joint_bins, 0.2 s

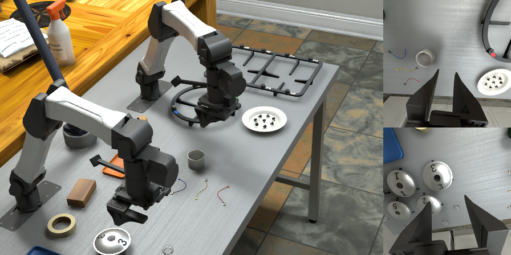R joints 1 28 71 84 91 0, 400 -295 857, -5 -1 -100, -3 100 -1, 75. L joints 26 31 67 81 89 20, 385 122 852, 0 -2 -100, 11 99 -2, 36. Camera 1171 -1145 1912, -45 68 -59, 86 51 -7

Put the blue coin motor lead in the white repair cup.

128 128 128 128 128 128 255 150 147 104 132 129 144 88
